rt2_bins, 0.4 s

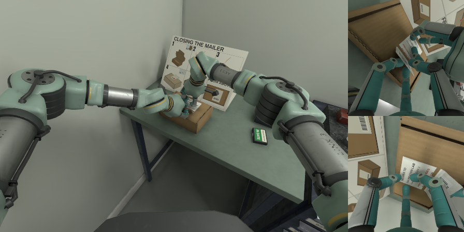R 727 -98 87, 38 4 -92, -55 81 -19, 23, tips 0 -20 146, 17 9 146, -17 10 147. L 656 -58 93, 58 -48 -65, 50 -42 76, 12, tips 0 14 146, 12 -7 146, -12 -7 146. Base. Camera 108 -1 572, 72 -2 -69, -2 -100 0

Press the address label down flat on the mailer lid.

0 128 128 128 128 128 128 177 128 128 128 129 129 128 128 128 128 119 137 134 137 140 128 222 128 132 128 133 126 128 123 126 128 128 128 128
